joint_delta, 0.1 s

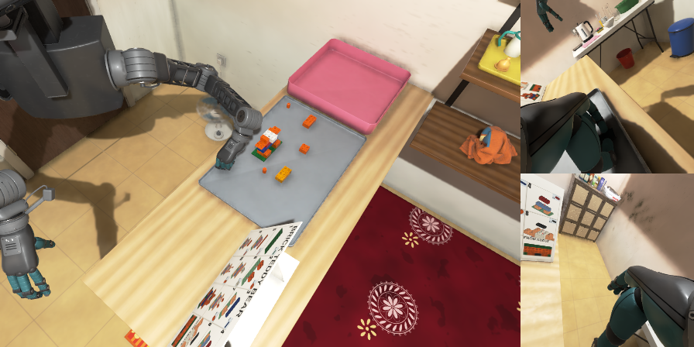R joints 96 15 -82 80 -119 84 -116, 636 10 1011, 0 0 -100, 100 0 0, 96, tips 15 -12 123, 21 106 124, 4 106 125, -13 107 122. L joints -43 35 54 119 90 -90 -66, 254 494 780, 0 0 -100, -60 80 0, 4, tips 18 -33 106, 18 -60 107, 7 -44 68, -10 -40 61. Torso joints 228. Base. Camera 950 423 1781, -53 16 -83, 21 98 5

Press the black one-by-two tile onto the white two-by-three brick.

L500500499500499501500497t500498499i500503499m500500498r500500498 B500500500
